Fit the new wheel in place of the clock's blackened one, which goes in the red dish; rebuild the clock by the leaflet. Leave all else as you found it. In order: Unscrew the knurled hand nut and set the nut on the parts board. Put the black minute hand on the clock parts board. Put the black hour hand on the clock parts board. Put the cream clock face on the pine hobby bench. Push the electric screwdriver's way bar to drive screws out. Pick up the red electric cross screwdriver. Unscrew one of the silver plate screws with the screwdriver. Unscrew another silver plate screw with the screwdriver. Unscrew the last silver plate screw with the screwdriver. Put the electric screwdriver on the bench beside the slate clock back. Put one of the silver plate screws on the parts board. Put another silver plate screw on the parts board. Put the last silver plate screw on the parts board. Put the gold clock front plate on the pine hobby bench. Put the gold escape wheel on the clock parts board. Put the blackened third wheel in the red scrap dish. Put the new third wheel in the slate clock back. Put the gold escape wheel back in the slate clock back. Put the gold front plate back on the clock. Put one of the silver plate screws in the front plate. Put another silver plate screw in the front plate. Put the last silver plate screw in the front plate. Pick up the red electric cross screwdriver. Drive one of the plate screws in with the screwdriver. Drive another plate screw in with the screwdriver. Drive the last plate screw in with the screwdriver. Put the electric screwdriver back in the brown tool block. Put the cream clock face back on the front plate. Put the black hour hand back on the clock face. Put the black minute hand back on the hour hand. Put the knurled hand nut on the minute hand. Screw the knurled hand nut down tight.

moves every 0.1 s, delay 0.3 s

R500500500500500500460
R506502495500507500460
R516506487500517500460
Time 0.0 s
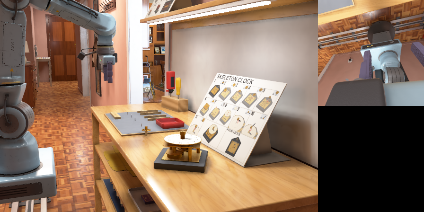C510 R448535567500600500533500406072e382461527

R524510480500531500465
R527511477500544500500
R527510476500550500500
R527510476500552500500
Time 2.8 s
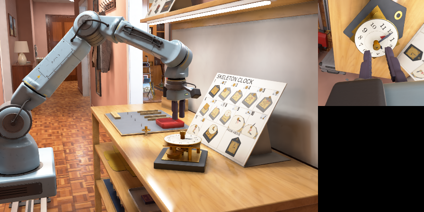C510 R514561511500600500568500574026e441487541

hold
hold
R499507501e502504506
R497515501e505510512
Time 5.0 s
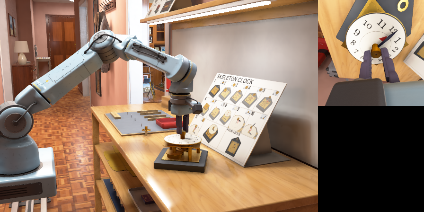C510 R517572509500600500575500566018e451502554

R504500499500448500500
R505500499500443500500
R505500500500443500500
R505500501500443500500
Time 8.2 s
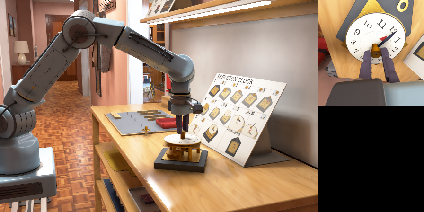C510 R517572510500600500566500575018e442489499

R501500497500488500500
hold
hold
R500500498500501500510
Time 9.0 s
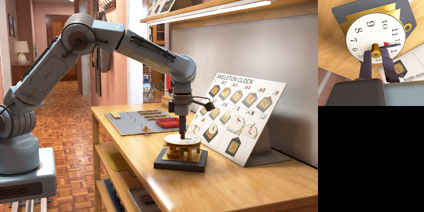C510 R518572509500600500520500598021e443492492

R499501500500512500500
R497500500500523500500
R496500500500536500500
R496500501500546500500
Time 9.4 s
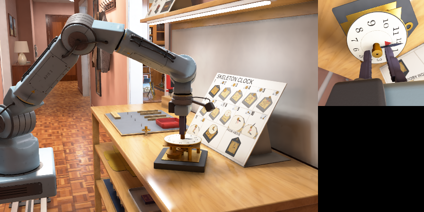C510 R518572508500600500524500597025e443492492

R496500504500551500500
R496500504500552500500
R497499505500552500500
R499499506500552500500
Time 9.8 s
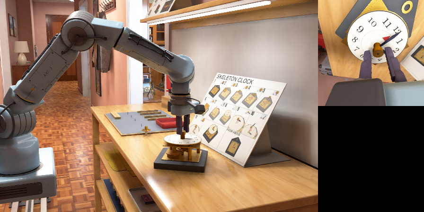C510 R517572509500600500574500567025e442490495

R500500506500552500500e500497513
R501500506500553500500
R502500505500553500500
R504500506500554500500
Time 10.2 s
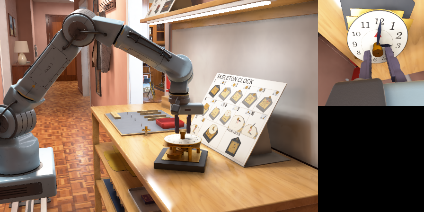C510 R516572511500600500600500495025e442487502

R504500504500555500500
R505500503500555500500
R506500502500554500500
R506500501500554500500
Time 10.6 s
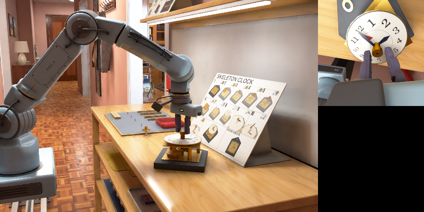C510 R517572513500600500565500424025e443487509

R506500500500556500500
R505500499500557500500
R505500498500557500500
R505500496500557500500
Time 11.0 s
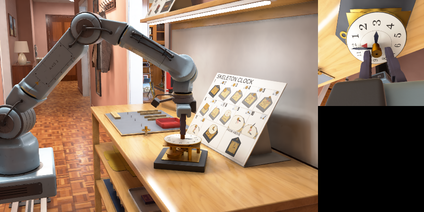C510 R519572514500600500487500401025e444487516

R504500495500557500500
R503500495501557500500
R501500495501557500500
R500500494500557500500
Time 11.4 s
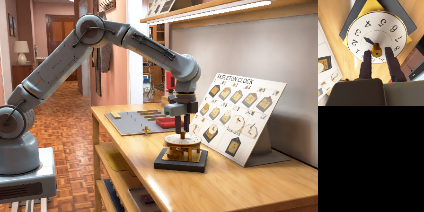C510 R521572512500600500416500445025e447489523

R499500494500557500500
R498500495500558500500e502503513
R496500495500558500500
R495500496500557500500
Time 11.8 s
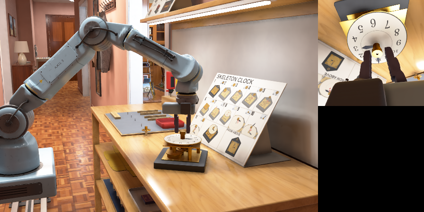C510 R522572510500600500404500527025e448491529

R495500498501557500500
R494501499500556500500
R494500499500557500500
R495500502500557499500
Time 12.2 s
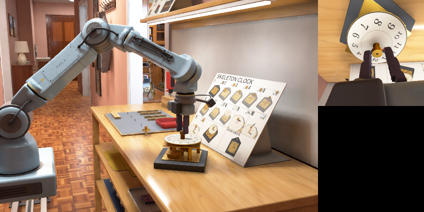C510 R520572508500600500459500591025e449493536

R495500503500555500500
R496500504500545500500e503514523
R498501503500532500500e506518524
R499501502500517500500
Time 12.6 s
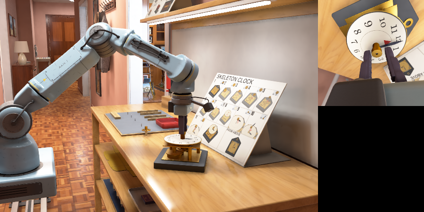C510 R518572508500600500542500591025e450496545

hold
hold
R500500500500500500474
R501500500e502505504
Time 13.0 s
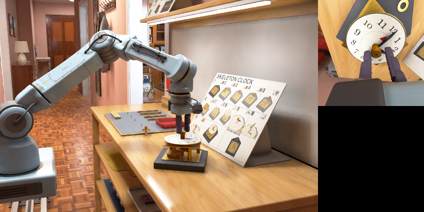C510 R517572509500600500575500566025e451502554

Re502507506
hold
hold
hold
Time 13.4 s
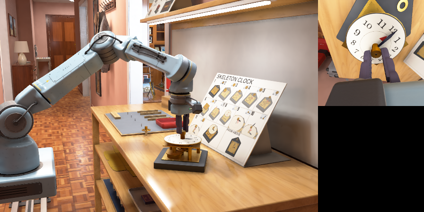C510 R517572509500600500575500566019e452503555

R501500500500497500500
R501500500500488500500e500500499
R502500499500475500500
R503500498500460500500
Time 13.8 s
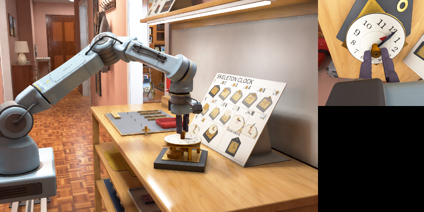C510 R517572509500600500575500566018e452504555

R504500498500449500500
R505500499500444500500
R505500500500443500500
R505500501500442500500
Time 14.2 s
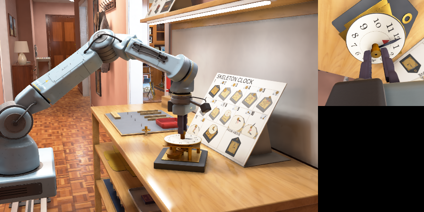C510 R518572508500600500537500593018e452502552

R505500502500444500500
R504500503500443500500
R504500504500443500500
R503500505500442500500
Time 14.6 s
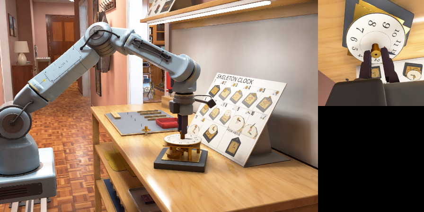C510 R520572508500600500454500589018e450496543

R502500505500442500500
R500500506500443500500
R499500505500443500500
R498500505500443500500
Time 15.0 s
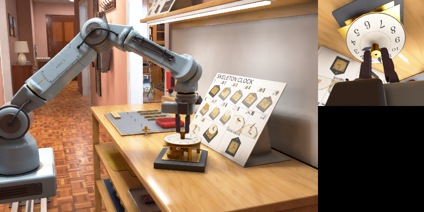C510 R521572510500600500403500523018e449493534

R497500505500443500500
R496500504500443500500
R495500503500443500500
R494501502500443501500
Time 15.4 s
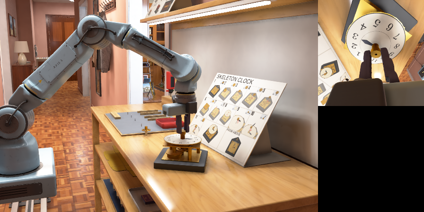C510 R521572512500600500420500441018e447490528

R494500500500443501500
R494501499500443500500
R494501498499444500500
R494501497499444500500
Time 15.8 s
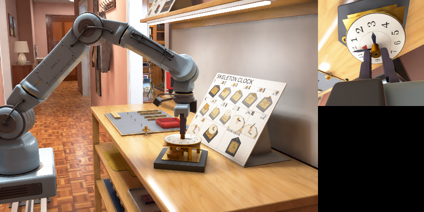C510 R519572513500600500493500400018e445488521

R495501496499445501500
R496501495500446501500
R497501494500446500500
R498501494500446500500
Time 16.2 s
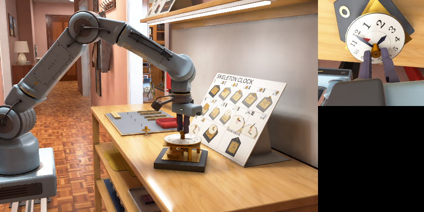C510 R517572513500600500571500429018e443487514

R499501493500446500500
R500501493500445500500
R501501493499446500500
R502501494499447500500
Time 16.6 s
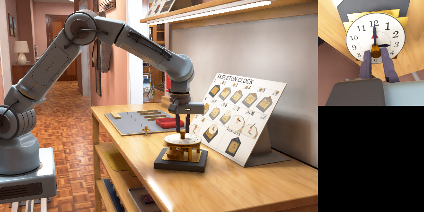C510 R517572511500600500600500503018e442487507

R503501494500447501500
R503501495500453501500e503508482
R503501496500465500500e502507485
R502501497500475500500e502508483
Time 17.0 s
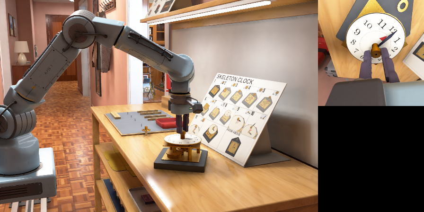C510 R517572510500600500566500575018e442489500

R501501497499487500500
R500501498500496500500
R500501498
hold
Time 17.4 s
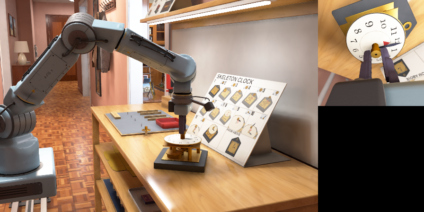C510 R518571509500600500523500597018e443492493

R500501498500501500510
R500501498500501500507
hold
hold
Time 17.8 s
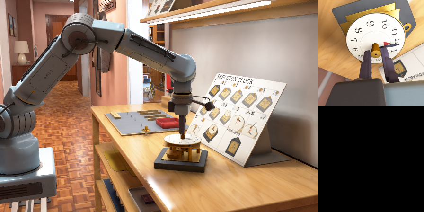C510 R518571509500600500521500598018e443492492

R500501500500502500500
R499501499500513500500e500500500
R497500499500525500500
R496499500500537500500
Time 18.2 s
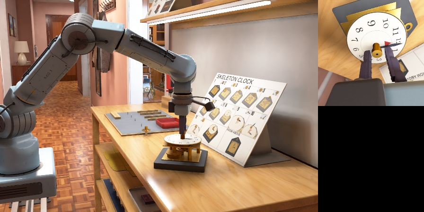C510 R518572508500600500522500598025e443492492

R495499502500546500500
R496500504500551500500
R497500505500552500500
R498500506500553500500
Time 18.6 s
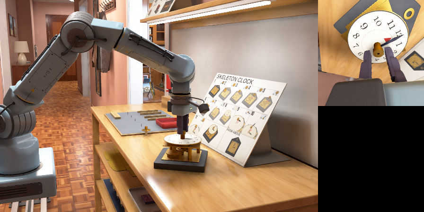C510 R517572508500600500561500579025e443491493

R498500506500554500500
R500500506500554500500
R502499506500553500500
R503500505500553500500
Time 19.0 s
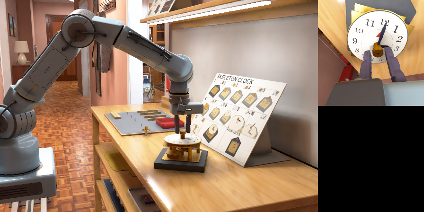C510 R516572510500600500599500512025e442488500

R503500505500554500500
R504500504500556500500
R505500503500556500500e504502514
R506500502500555500500e504503513
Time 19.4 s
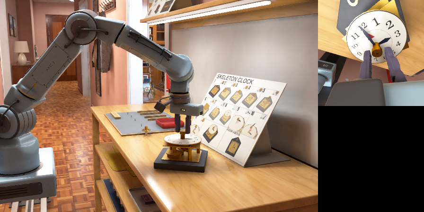C510 R516572513500600500578500437025e442487508

R506500501500556500500e505503514
R506500501500556500500
R506500499500557500500
R505500497500558500500
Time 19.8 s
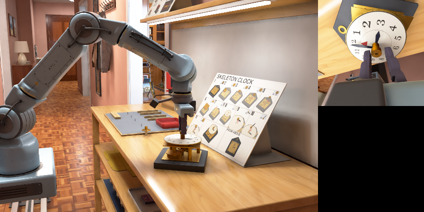C510 R519572514500600500504500400025e444487514

R504500496500558500500
R504500495501559500500
R503500495501559500500
R501500494500559500500
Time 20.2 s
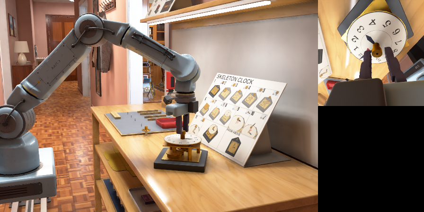C510 R521572513500600500427500432025e446489521

R499500494500558500500
R498500494500558500500
R497500494500558500500
R496501496500558500500
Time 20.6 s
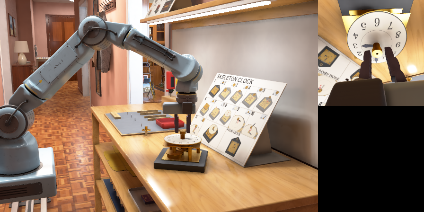C510 R522572511500600500401500514025e448491527

R495500497501558500500
R495500499500557500500
R495500500500549500500
R496500502500537499500
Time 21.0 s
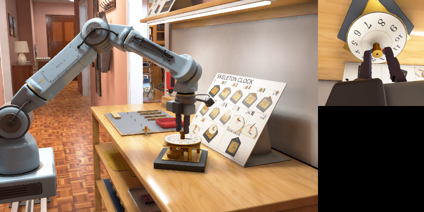C510 R520572508500600500447500585025e449493535

R498500500500521499500
R499500500500507500500
hold
R500500500
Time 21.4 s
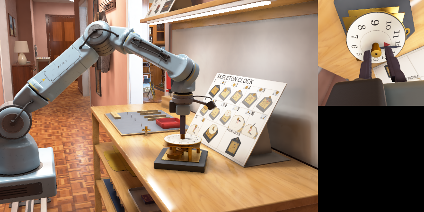C510 R518572508500600500511500599025e449495542

R500500500500500500474
R500500501
hold
hold
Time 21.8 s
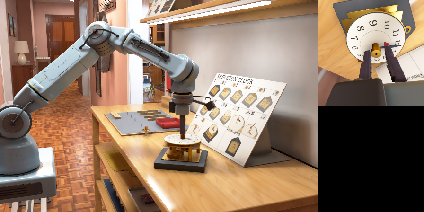C510 R518572508500600500513500599025e449495543

R500500501500499500500
R501500500500490500500
R502500500500477500500
R503500501500462500500
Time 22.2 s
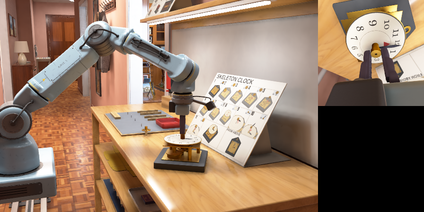C510 R518572508500600500513500599018e449495543

R504500501500449500500
R504500502499443500500
R504500503499442500500
R503500504500442500500
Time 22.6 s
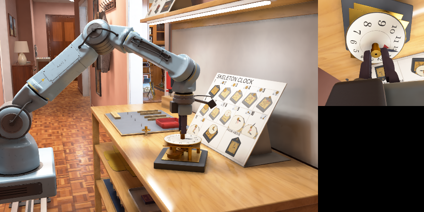C510 R519572508500600500471500596018e449494540

R502500504500441500500
R501500505500442500500
R500500505500441500500
R499500505500442500500e496495481
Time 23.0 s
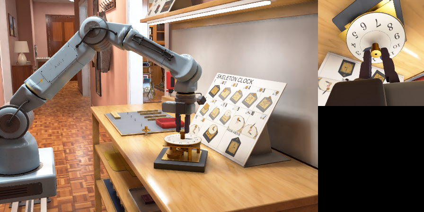C510 R521572510500600500408500538018e448491532

R497500504499441500500
R496501503499442500500
R496501503500442500500
R495501502500442501500
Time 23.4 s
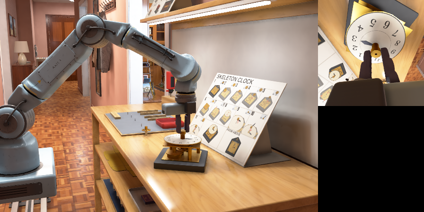C510 R521572512500600500412500452018e447489524

R495501501499443501500
R494501499499445500500
R494501498500444500500
R495501497500445501500
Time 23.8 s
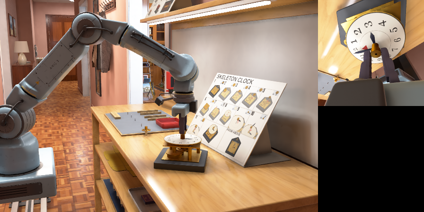C510 R519572513500600500480500402018e445488517

R495501496499445501500
R496501495499445500500
R497501495500446500500
R497501494500447500500
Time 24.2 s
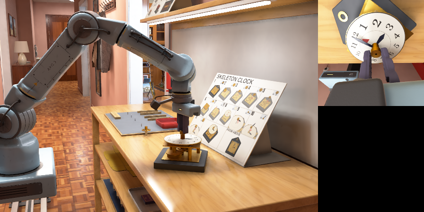C510 R518571513500600500560500420018e443487511

R498501494500448500500
R499501494500447500500
R500501494500447500500
R501501494499447501500e502508481
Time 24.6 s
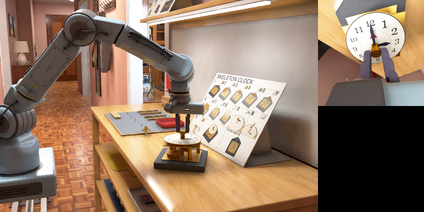C510 R517571512500600500599500489018e442487504

R502501495499448501500e502508482
R503500495500449500500
R503500496500455500500
R502500497500464501500
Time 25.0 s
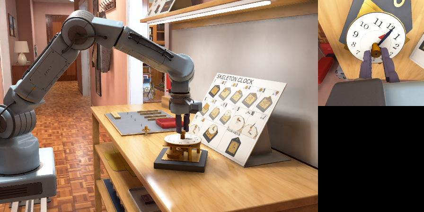C510 R517571510500600500577500564018e442489497

R502500498500477501500
R501500498500491500500
R500500498500498500500
hold
